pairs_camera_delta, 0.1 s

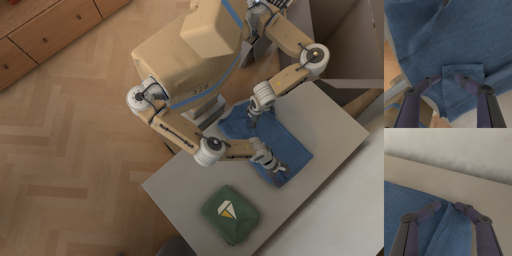R 421 232 1162, 62 57 55, -54 81 -23, 27, tips 0 -22 146, 0 21 147. L 279 -41 1240, 2 28 96, 15 95 -28, 26, tips 0 22 146, 0 -21 147. Base. Camera 1941, -2 -28 -96

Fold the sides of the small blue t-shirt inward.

R: position x=+0 y=-2 z=-3 grip=-1 thumb thumb_x=+0 thumb_y=+0 thumb_z=+0 index index_x=+0 index_y=+0 index_z=+0 | L: position x=+1 y=-1 z=-4 rotation rx=+0.0 ry=+0.0 rz=+0.3 grip=+1 thumb thumb_x=+0 thumb_y=+1 thumb_z=+0 index index_x=+0 index_y=+0 index_z=+0 | base forward=+0 left=+0 turn_left=+0.0
